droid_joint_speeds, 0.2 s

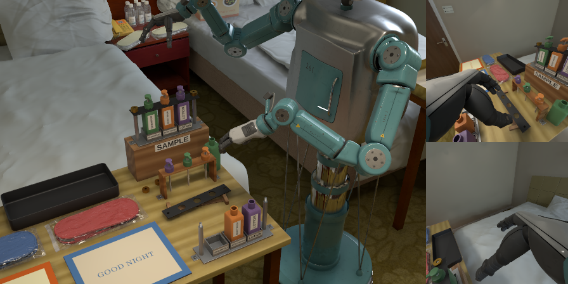R joints 24 45 22 120 33 -97 73, 478 -475 431, 57 31 -76, 48 -88 0, 96, tips 15 -12 123, 21 106 124, 4 106 125. L joints 38 25 -45 114 34 -70 61, 463 13 258, -6 -53 -85, -99 12 0, 61, tips 15 -8 125, 24 -85 126, 6 -85 126. Torso joints 411. Base. Camera 1241 1167 1220, -43 -71 -56, -85 53 -1

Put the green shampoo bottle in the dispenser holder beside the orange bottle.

[0.00, 0.00, 0.00, 0.00, 0.00, 0.00, 0.00, 0.00, 0.000, 0.000, 0.000, 0.000, 0.000, 0.000, 0.000, 0.000, 0.000, 0.36, -0.09, -0.13, -0.31, 0.70, 0.08, -0.75, 0.36, 0.000, 0.000, 0.000, 0.000, 0.000, 0.000, 0.000, 0.000, 0.000, 0.000, 0.000, 0.000, 0.00]
